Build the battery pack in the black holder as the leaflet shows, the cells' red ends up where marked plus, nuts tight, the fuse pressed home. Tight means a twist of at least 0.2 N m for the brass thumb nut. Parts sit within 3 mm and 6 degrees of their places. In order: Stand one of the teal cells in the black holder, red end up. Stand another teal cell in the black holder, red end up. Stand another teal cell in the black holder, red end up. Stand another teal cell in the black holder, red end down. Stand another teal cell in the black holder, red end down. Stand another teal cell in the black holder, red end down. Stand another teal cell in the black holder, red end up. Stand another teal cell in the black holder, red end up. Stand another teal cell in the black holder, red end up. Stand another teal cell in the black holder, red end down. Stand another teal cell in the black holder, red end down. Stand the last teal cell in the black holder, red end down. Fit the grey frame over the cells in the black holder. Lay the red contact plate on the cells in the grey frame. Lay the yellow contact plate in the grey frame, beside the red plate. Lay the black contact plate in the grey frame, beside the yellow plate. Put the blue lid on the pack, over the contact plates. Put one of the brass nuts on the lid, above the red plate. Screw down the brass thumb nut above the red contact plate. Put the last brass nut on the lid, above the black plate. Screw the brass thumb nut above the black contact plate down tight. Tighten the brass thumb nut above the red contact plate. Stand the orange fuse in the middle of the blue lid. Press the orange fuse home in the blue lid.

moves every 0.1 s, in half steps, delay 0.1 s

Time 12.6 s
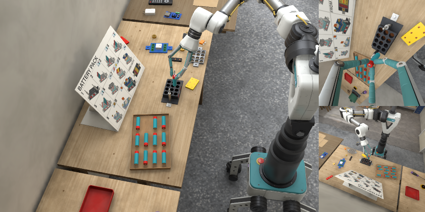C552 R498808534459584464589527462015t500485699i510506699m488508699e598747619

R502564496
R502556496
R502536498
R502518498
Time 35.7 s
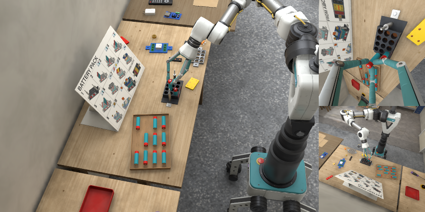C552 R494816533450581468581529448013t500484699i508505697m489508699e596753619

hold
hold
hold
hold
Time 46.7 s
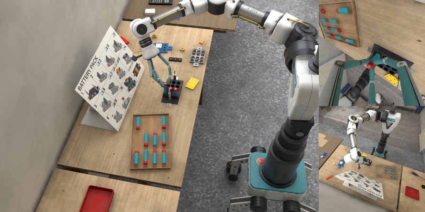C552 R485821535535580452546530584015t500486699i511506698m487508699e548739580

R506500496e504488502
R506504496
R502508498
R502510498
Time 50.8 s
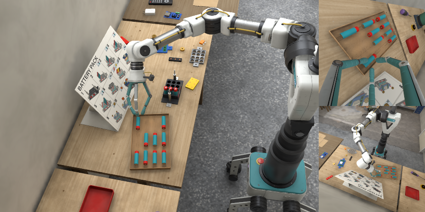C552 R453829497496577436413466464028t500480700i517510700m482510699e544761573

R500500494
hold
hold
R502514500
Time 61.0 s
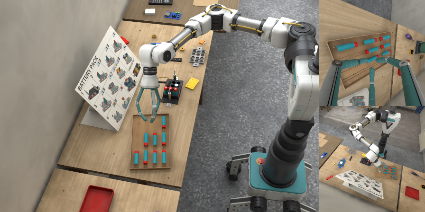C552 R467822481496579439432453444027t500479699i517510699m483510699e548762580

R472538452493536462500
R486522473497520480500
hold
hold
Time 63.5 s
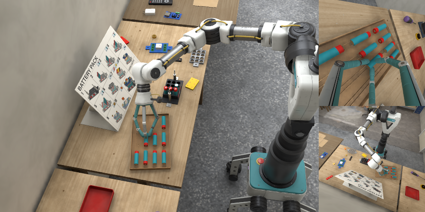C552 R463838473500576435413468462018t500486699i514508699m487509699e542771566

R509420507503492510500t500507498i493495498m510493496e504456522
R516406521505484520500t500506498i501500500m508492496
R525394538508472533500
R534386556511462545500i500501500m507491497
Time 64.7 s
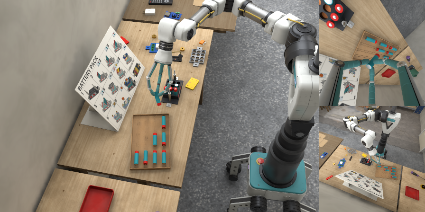C552 R479801506476584452507452412015t500486699i510506698m487508699e563751599

R570504613555410572500e618506580
R566510611557412568500e619508569
R564514606559416564500e625508563
R555514592554426554500
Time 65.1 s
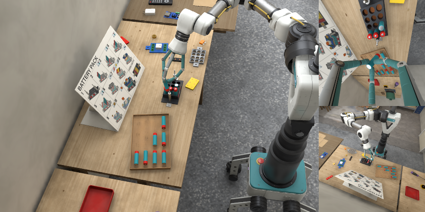C552 R488803526462585463562494422015t500486699i510506698m487508699e582752612

R545512571545442541500t499508498i499499500m509489496
R531510546532462526500t499507498i501500500m508490496
hold
R507500508508492505500
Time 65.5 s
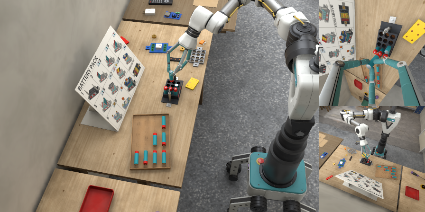C552 R495805538453583470581526447016t500486699i511506698m487508699e597753619

hold
hold
hold
R500516500496486504500
R498536504495474508500
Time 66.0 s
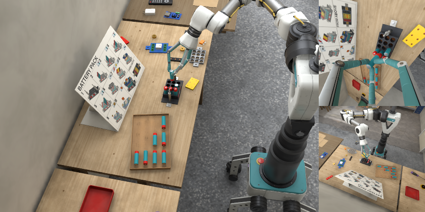C552 R495805539453583470581528449016t500486699i511506698m487508699e599753620

R498558506495474508500
R498570504494482506500
R500570500
R502562498
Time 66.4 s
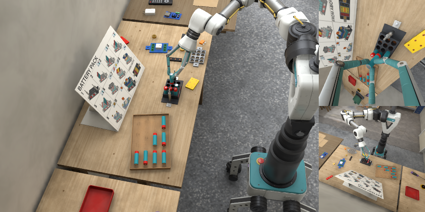C552 R495813539454580462586530459016t500486699i512506698m487508699e602756621

R502540498
hold
R502506498
hold
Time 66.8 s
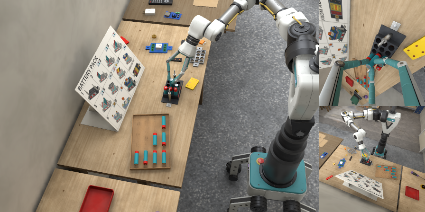C552 R494821539454580461586530460016t500486699i512506698m487508699e603759621

hold
hold
R502500498502500500500
R500504496
R500508496504500500500
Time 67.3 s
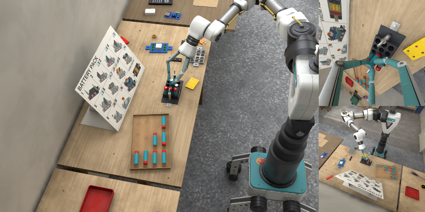C552 R495821540454580461586530460016t500486699i512506698m487508699e603759621

R500510496
R502512496
R502512498
R502512498t500505498i497498499m506494497
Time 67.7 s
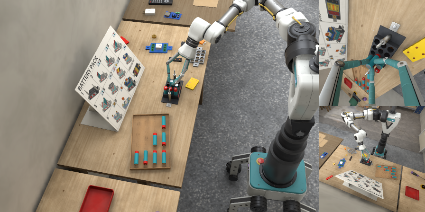C552 R494824539454580462586531460016t500486699i512506698m487508699e602760620

R502510498t500504499i498499500m505495498
R502510498i500500501m504495498
R502510498i499500500m506493498
R502512498t500506498i497499499m507493497
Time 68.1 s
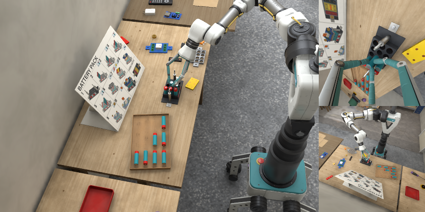C552 R494826539454580462586531460016t500485699i511506698m486508699e602761620

R502512496i496498498m507492497
R502510496i497498499
hold
hold
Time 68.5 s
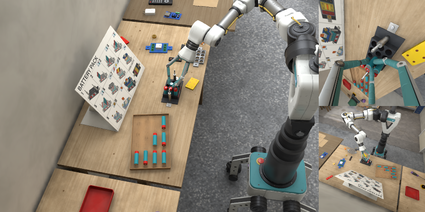C552 R494828539454580462586531460015t500486699i510506698m486508699e602762620

R502498498
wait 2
Rt500503499i499499499m504496498
Rt500501500i499500500m501500500
Rt500499500i501501500m499500500
Rt500498500i502501500m499500500
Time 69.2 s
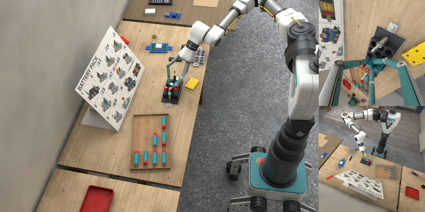C552 R494828539454580462586531460016t500485699i510506698m486509699e602762620

R504486500
R508462501498502498500
R508438493489512489500t500499500i501501500m498501500
R498420476474534472500e478468496
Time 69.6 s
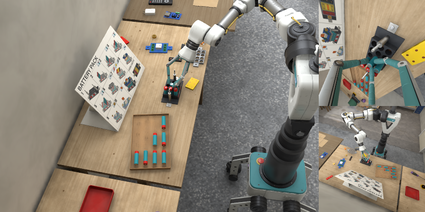C552 R495826540454580462586530460020t500483699i512507698m485509699e602761620

R489418455460554453500t500498500i503502501m499501500e451466488
R479422437453570439500t500498500i504502501
R477436428451578429500i504502501
R474454424450584423500m499500500
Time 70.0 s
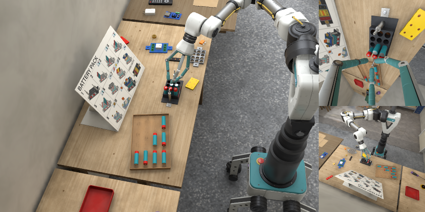C552 R494814534461582458577503436024t500481699i515509698m483510699e596756619

R472470424454586421500i501501501
R472484424458586419500e419488458
R472496424462586417500e420490454
R474506424466586414500e420494450
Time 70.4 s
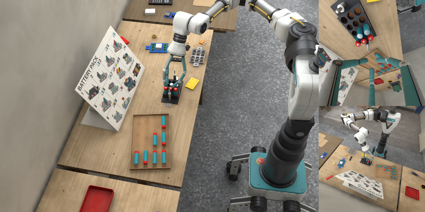C552 R490809522476583450531458415027t500481699i517510699m482510699e581754612

R472522424469586412500t500499501e424502447
R472544424473586410500e426514443
R472564426477584409500e427520439
R477582430482578413500
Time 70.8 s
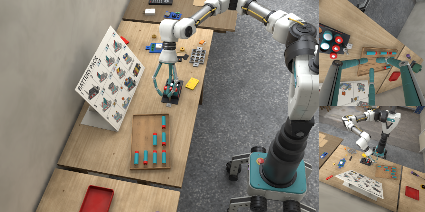C552 R486812509491582443465444425028t500480700i517510700m482510699e568754603

R479586437486568423500
R484576451491554438500
R489556465495536458500
R495530480498520476500
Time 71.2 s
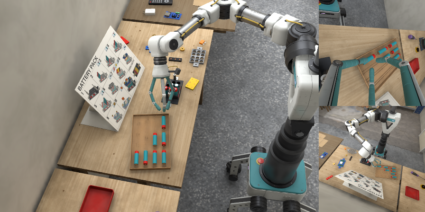C552 R483825499504577437419466453028t500479700i517510700m482510699e558759594

hold
hold
hold
hold
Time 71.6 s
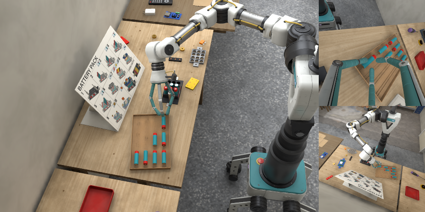C552 R483829496506576436412474461028t500479700i517510700m482510699e556761591

R502514498500502502500
R504528500
R504540500
R502540500
R502538498
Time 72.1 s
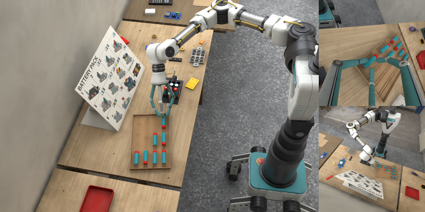C552 R483833496505576435411474462028t500479700i517510700m482510699e556763591

R502532498t500504500i498498500m502499501e498512494
R502522498t500506500i496497500m504498501
Rt500505500i496497500m504498500
Rt500499500i495498500m504496500
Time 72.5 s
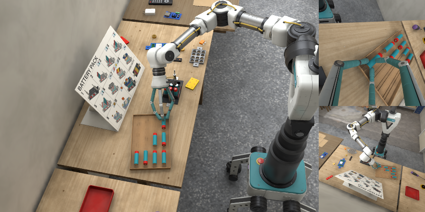C552 R483838496505576435411474462023t500483700i516509700m484510700e556765591

R502506498i499500500m500498500
Rt500506498i494497498m505496498
Rt500510497i490495496m509494496
Rm508494497
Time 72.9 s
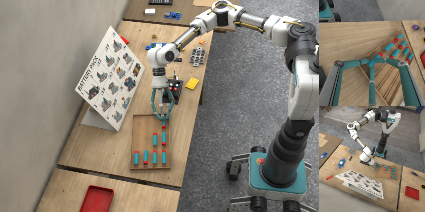C552 R483838496505576435411473462020t500484700i516509700m487509700e556765591

Ri488493496m508493496
Rt500510497i487492496m510492496
Rt500511497i486491496m511491496
R502490498
R502468498
R502440502504504496500m512491495
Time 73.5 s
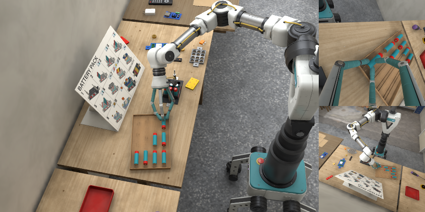C552 R483838496505576435411473462017t500486699i514508699m488509700e556765591

R502418506503510490500t500509497i492495497m511491495
R503396516506524477500t500508498i499500500m509491496e503442510
R504382530509540461500e503428510
R503372546512556445500t500508497i500501500m509490495e505416508
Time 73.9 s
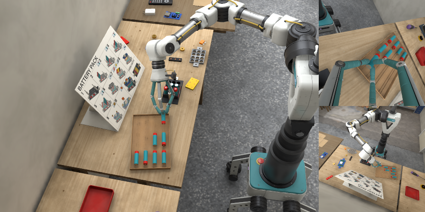C552 R483828498506577436408479466014t500486699i509505698m488510700e557759592

R504370556515570431500m508489495e506412504
R505386562518582422500t500509497i497499499m509488495e504418498
R505414566522590416500t500510497i496499499m510487495e504426494
R505446570526594414500t500511497i495498499m511486495
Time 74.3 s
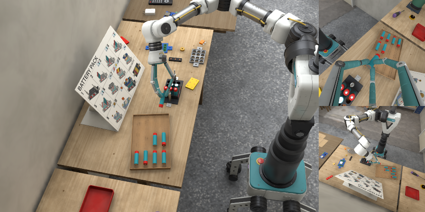C552 R483806508511579440402520508014t500486699i509505698m488509699e558745593

R505470572528596414500m510486495
R505486572530598416500
R505494574534598417500i497499499e497464486
R505500574536598419500t499510496i499500499m509488495e491468481
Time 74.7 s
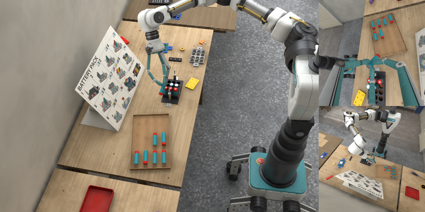C552 R485801520518581444440554559013t500486699i508505698m487509700e558736592

R505504574538598421500t499511496i498499499m511487494e490468479
R503508570540598423500t499508497i502501501m507489496e486476475
R505512568541596427500i501501501m509488496e484482475
R504512560537584437500m508489496e484490477
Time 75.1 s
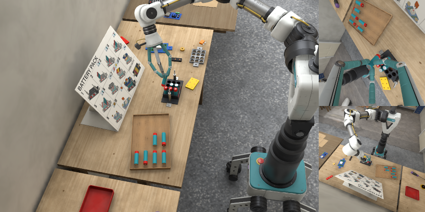C552 R485803533525582449506551586014t500487699i509506698m486509700e557731589

R503510546531566452500t499510497i499499500m511488495e484490477
R504506530522544468500t499511496i498498499m512487494e489496485
R503502514t499508498i501500500m508489496e491500489
Rt499507498
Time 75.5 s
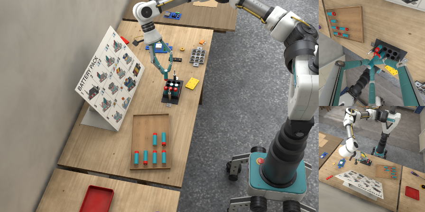C552 R486805541530583452548530582014t500487699i509506698m487509699e555728586

hold
Rt499508497m510489495
hold
R502502498500500500500
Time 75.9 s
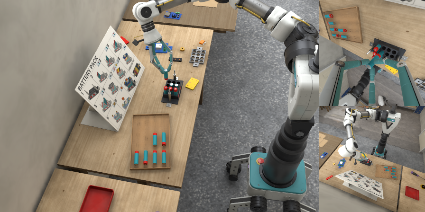C552 R486805541530583453551528582015t500486699i510507698m487509699e555728586

R504520498494500498500i499500500m508489496
R504540498490500499500
R504562498490500499500
R502570498
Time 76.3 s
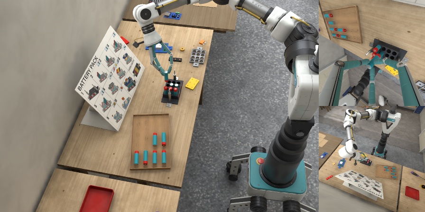C552 R486809541531581450551530581015t500486699i510507698m487509699e554730586

R502566498
R502556498498502500500
R504536498e490522495
R504520498
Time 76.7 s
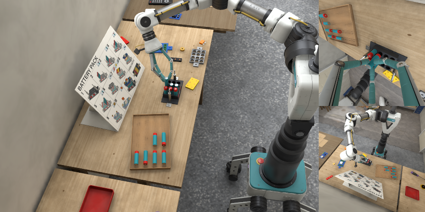C552 R486820541531580448551532580015t500486699i510507698m487509699e553737586

hold
hold
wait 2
R502500496502498500500
R502504496
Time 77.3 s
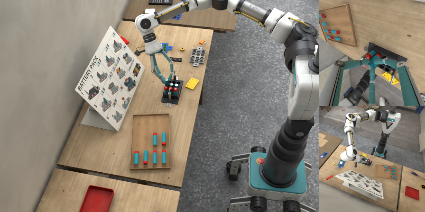C552 R486821541530580448551532579015t500486699i510507698m487509699e553738586

R502508496
R502510498502500500500
R502512498
R502512498
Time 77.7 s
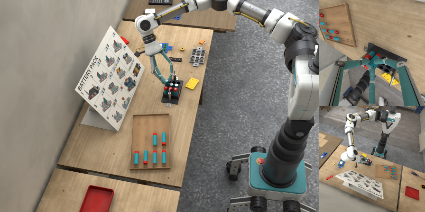C552 R486823541531580449551532580015t500486699i510507698m487509699e552738586

R504512498
R502512498
R504512498
R502512498
